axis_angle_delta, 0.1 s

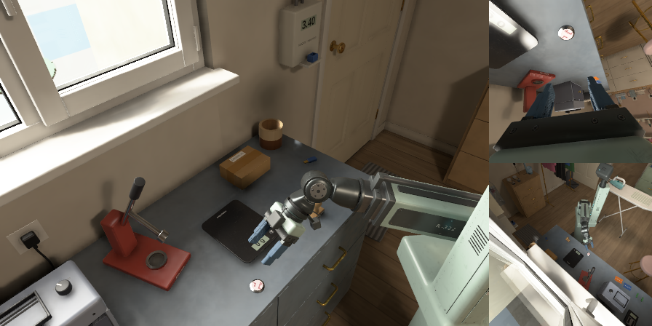R 57 635 154, -30 64 -71, -91 -42 0, 64. Camera -472 654 893, 77 1 -64, -2 -100 -5

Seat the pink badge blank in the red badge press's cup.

position: -0.3 0.3 -2.2
